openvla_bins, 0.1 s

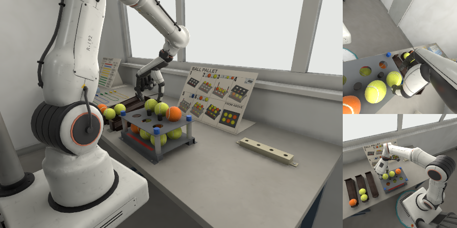R -98 -74 914, 5 93 37, -96 -6 27, 41, tips 21 24 176, 21 109 178, 9 62 98, -14 58 87, -30 56 79. Base. Camera 436, -4 -93 -37

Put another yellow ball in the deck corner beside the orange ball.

118 120 134 128 128 128 86 128 128 128 128 128 128 128 128 129 128 128 129 128 128 128 128 128 128
